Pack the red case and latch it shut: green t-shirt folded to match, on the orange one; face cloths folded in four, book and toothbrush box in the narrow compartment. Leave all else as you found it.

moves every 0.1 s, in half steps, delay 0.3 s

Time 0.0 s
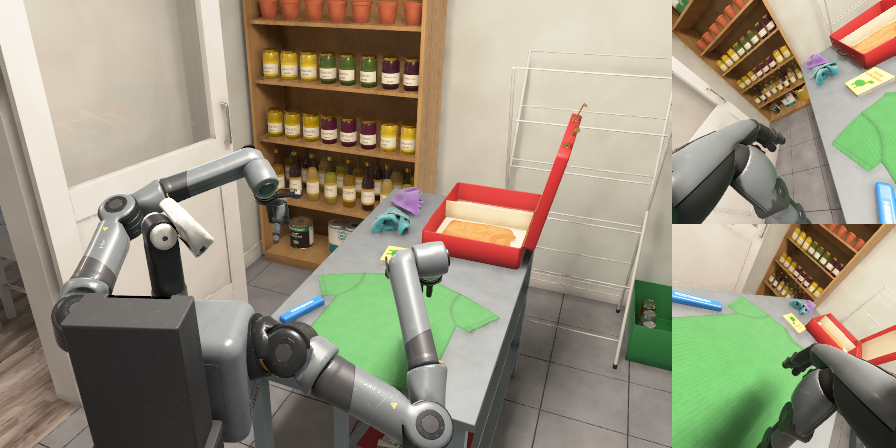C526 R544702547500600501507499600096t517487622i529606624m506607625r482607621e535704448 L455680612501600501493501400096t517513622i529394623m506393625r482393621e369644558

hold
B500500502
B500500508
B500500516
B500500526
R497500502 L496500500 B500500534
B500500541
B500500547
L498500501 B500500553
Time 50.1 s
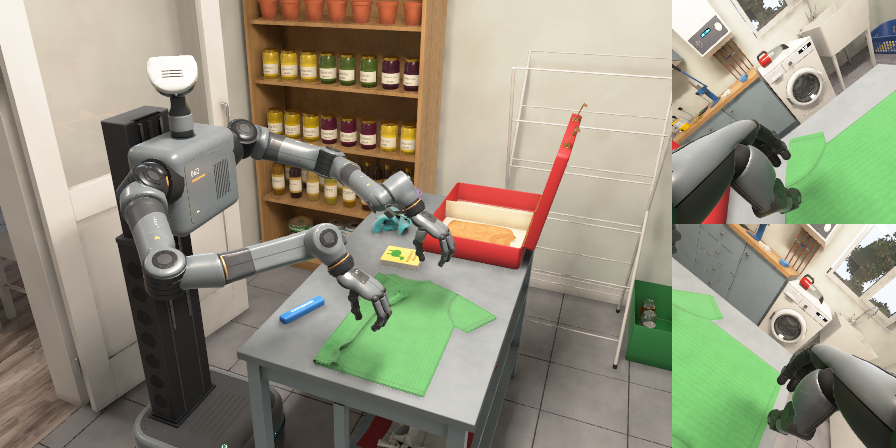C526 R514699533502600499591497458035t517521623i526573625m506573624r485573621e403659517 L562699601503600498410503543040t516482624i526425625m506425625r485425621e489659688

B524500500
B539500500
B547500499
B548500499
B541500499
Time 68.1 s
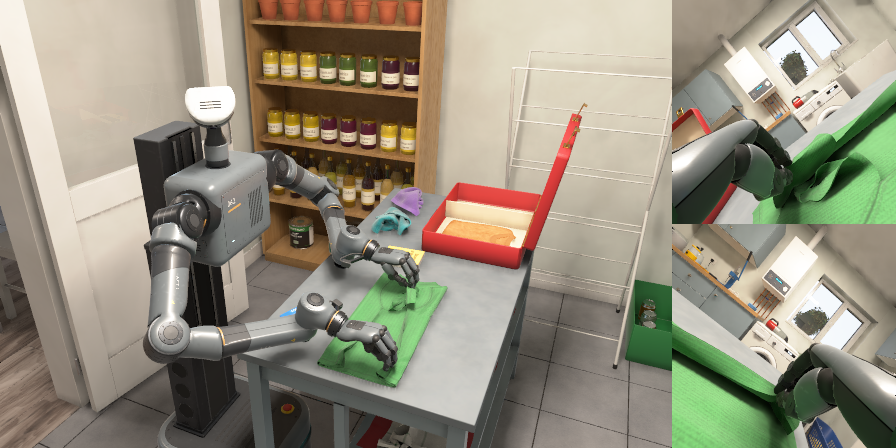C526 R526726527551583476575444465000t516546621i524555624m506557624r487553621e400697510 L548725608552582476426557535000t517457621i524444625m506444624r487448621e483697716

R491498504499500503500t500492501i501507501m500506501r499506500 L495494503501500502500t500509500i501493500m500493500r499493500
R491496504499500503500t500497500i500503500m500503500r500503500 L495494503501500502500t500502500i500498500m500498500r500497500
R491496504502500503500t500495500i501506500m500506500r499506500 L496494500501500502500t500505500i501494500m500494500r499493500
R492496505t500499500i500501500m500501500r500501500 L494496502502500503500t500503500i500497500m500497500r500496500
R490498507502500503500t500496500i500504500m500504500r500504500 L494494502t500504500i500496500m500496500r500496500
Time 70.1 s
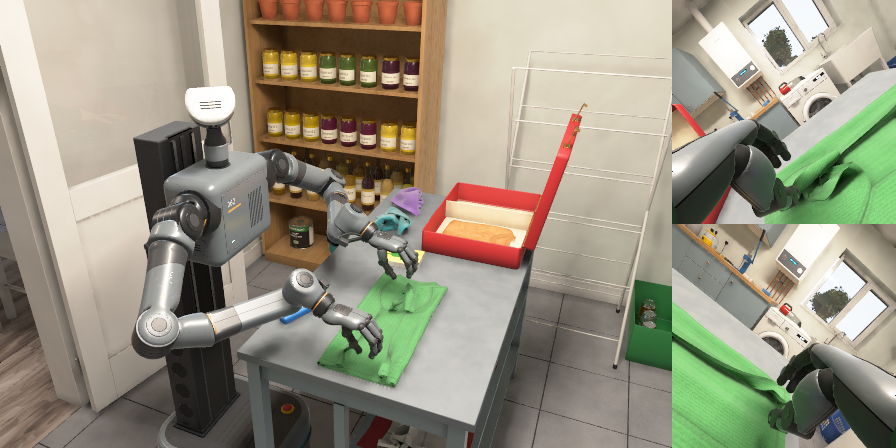C526 R513721533533593485585464461033t517522624i526572625m506572625r485572621e397689505 L542715609534593484417538541035t516479623i526427625m506427624r485427621e489690716

R487464506507494515500 L502472492509506513500e528468489
R487462506507494515500t500499500m500501500r500501500 L502470492507506515500i500499500m500499500r500498500e526472485
R486460504507494515500 L502468492508508516500m500499500
R488460503505494516500 L502470492510508515500
R493474504504496509500 L501480494505504508500
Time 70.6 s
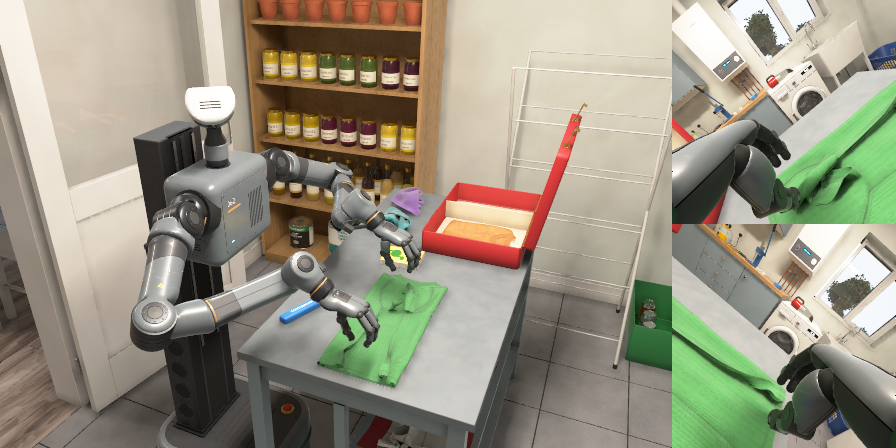C526 R509712535521597491591477464035t517521624i526573625m506572625r485573621e398681501 L542709607521597489415524546038t516481623i526426625m506426624r485426621e496683714

R497492502502498503500 L501492497
hold
L500500500500500500500
R500500500500498500500t500499500i500501500m500501500r500501500 L500500496500502500500t500501500i500499500m500499500
R495500503499490503500 L500500471501512502500
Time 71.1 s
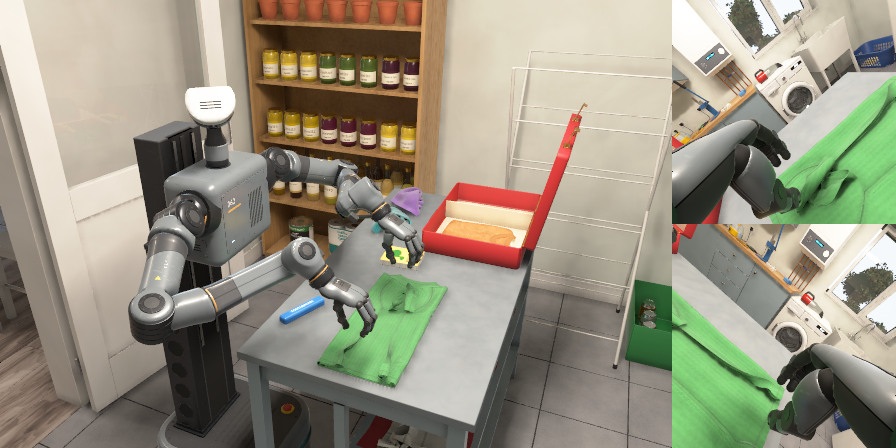C526 R507706536513599496594486467036t517521624i526573625m506573625r485573621e399675499 L543704606512599492415514551039t516481623i526425625m506425624r485424621e500678710

R487500506499482503500t500498500i500502500m500502500r500502500 L503502446502522503500t500502500i500498500m500498500r500499500
R484500505500476504500 L504502433504526502500
R483502506502474503500t500498500i500502500m500502500r500502500 L501500432504526502500t501502500i500498500m500498500r500498500
R485500507502476503500t500498500 L501500435502526503500m500499500
R485500507500476504500t500498500i500502500m500502500r500502500 L500502438501526502500t500502500i500498500m500499500r500498500
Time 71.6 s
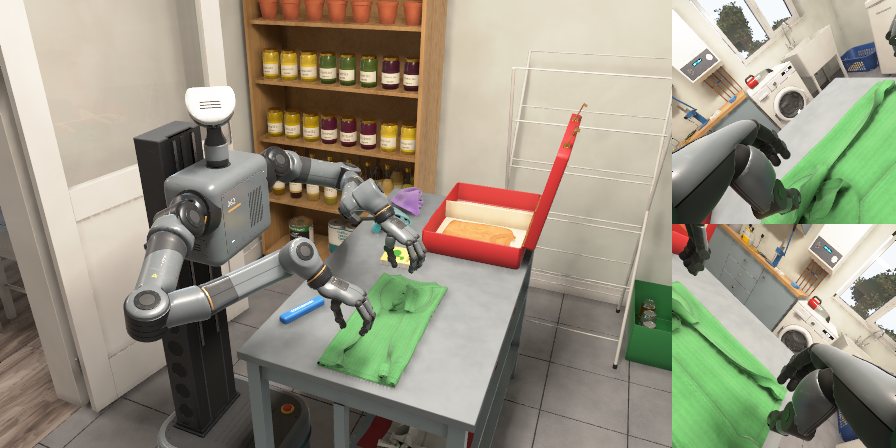C526 R505706537512599496596487476038t516519623i526574625m506575625r485575621e397673499 L543704598510599492421512560042t516482623i526424625m506424624r485424621e503679706

R485502507500476504500t500498500i500502500 L501504440501526502500i500499500m500499500
R485504507500476504500t500498500 L500504441501526502500t500502500i500498500m500498500r500498500
R487502506501476502500t500498500i500502500m500502500r500502500 L499504439501526502500i500499500
R487500506501476502500t500498500 L497504440503526501500t500502500i500498500m500498500r500498500
R489502505499476503500t501498500i500502500m500502500r500502500e492470498 L496504443503524501500
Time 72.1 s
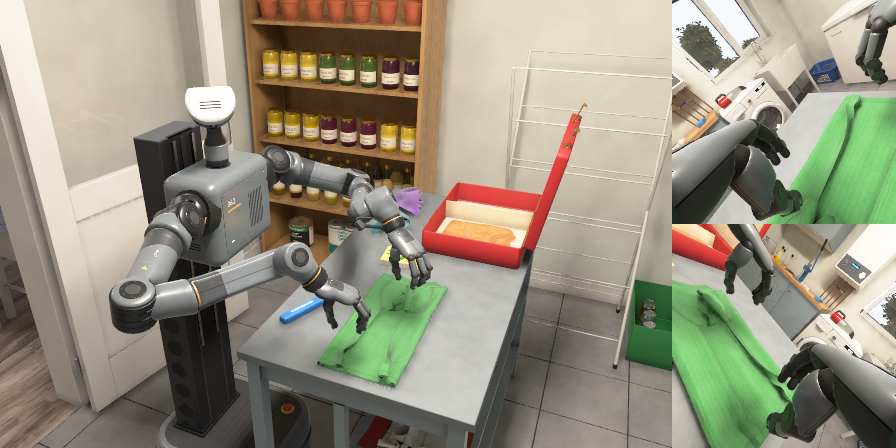C526 R501707538509600499600491499044t516517623i526577625m506577625r485577621e391666498 L543705581505600494438508578046t517485623i526422625m506422624r485422621e510680692

R489504505499476503500t501498500i500502500r500502500e494472499 L495504444501524502500t500502500i500498500r500498500
R490504507501476502500t500498500i500502500m500502500r500502500 L491506446500524500500m500499500
R492504505501474502500t500498500i500502500r500502500 L491506449500524500500t500502500i500498500m500498500r500498500
R492504503501474502500t500498500i500502500m500502500r500502500 L489506450500524500500i500499500
R491504504501476502500t500498500 L489506450500524500500m500499500e504486455
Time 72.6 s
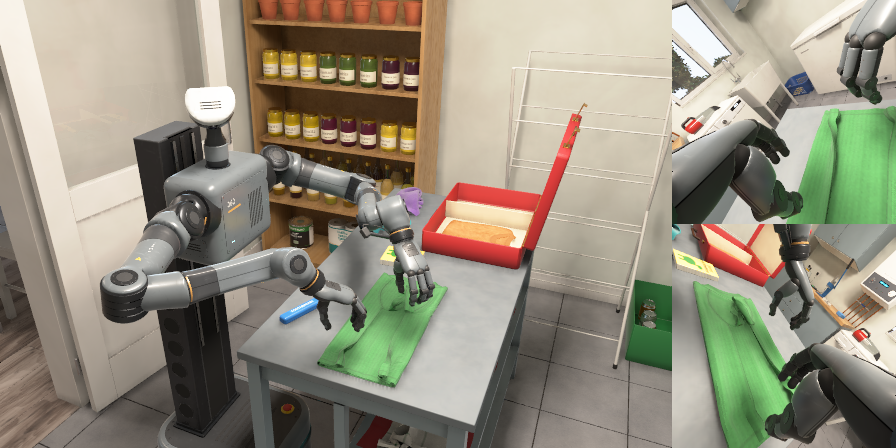C526 R497708540506600501597494522049t517514623i527580625m506579625r484580621e388660497 L543706565502600495458505590051t517487623i527419625m506420624r484419621e514679677

R492504503501476502500 L486508449500526500500
R492506503498474501500 L483508449500526500500
R493510504498472501500 L482510447500526500500
R492512503501470502500 L481510445500528500500
R492514503501470502500 L481514445500528500500
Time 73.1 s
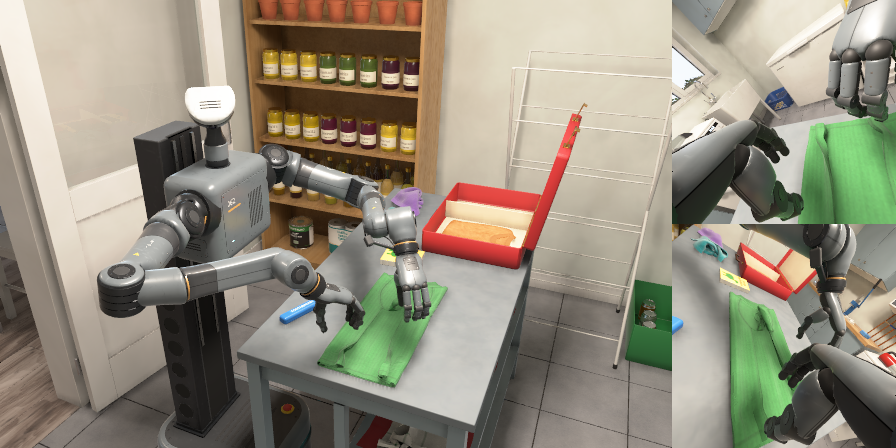C526 R495709541505600502590495544053t517512624i527582625m506582625r484582621e387656497 L539708551501600496480505598054t517488623i527418625m506418624r484418621e515676665

R492514503500470500500 L482514447500526500500
R494516502498470501500 L482514450500526500500
R494516502498472501500 L481516453500526500500
R494518502501476502500 L484518458499522498500
R496520500501478502500 L486518464501520497500
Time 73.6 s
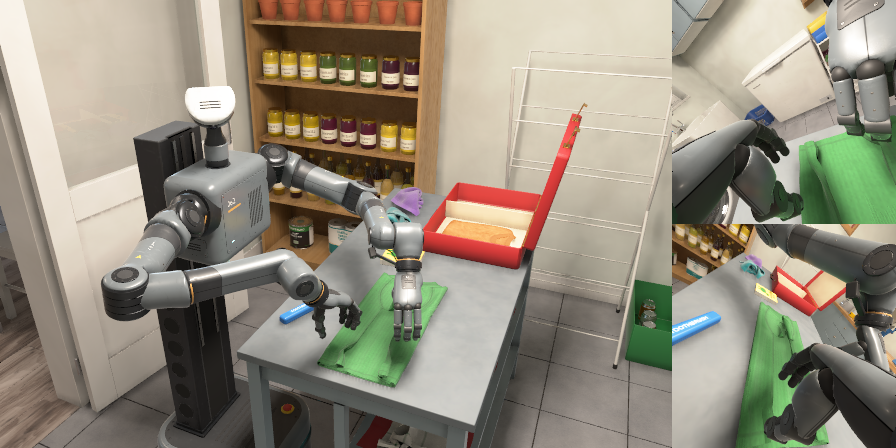C526 R493713542503600503574496567053t517512624i527582625m506582625r484582621e389658497 L535712537499600496506504600054t517488623i527418625m506418624r484418621e513674649

R497520499498482501500 L489518472502516499500
R498518501498486501500 L491518479500512500500
R498520501500490500500 L494520487500510500500
R498522501500492500500 L496520491500508500500
R500524500500494500500 L497522492
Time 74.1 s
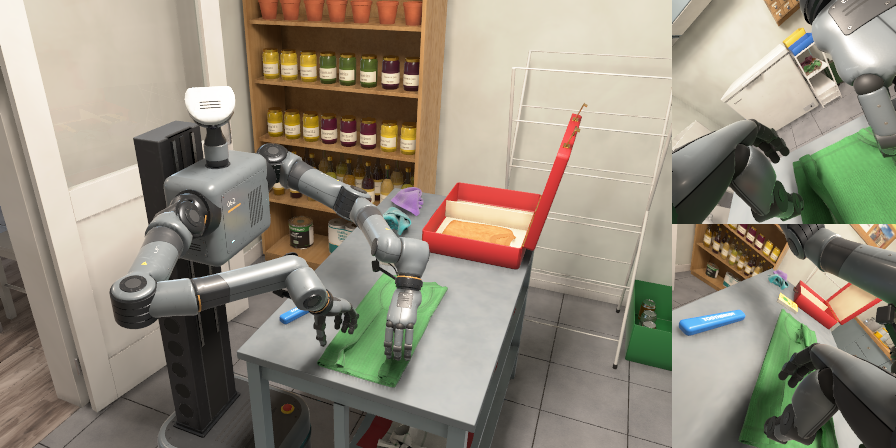C526 R492718542502600503559497581053t517512624i527582625m506582625r484582621e393663497 L531717527499600497524503597054t517488623i527418625m506418624r484418621e507672634

R500524500500496500500 L498524494499504498500
R500526500 L498526497
R500524500500498500500 L499524498500502500500
R500514500 L499516498
hold
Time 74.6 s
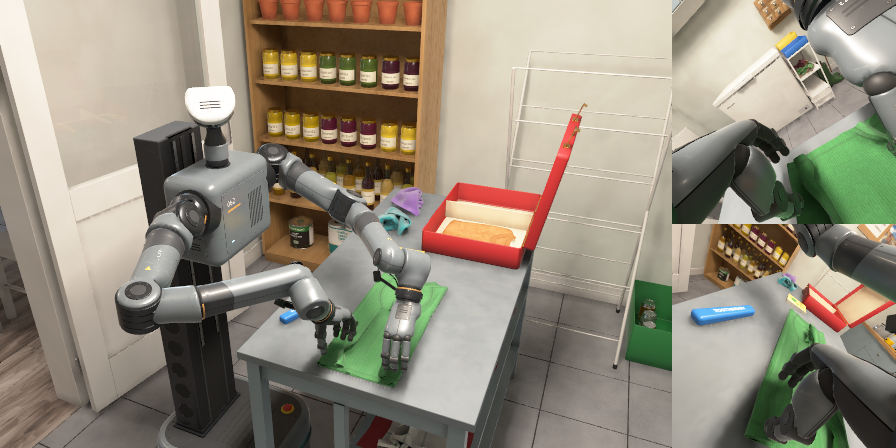C526 R492724542502600503554497584053t517512624i527582625m506582625r484582621e394667498 L530723524499600497531503595054t517488623i527418625m506418624r484418621e504672629

hold
hold
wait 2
R498504501 L501506502
R498508501 L505512504
R498510501 L505514504
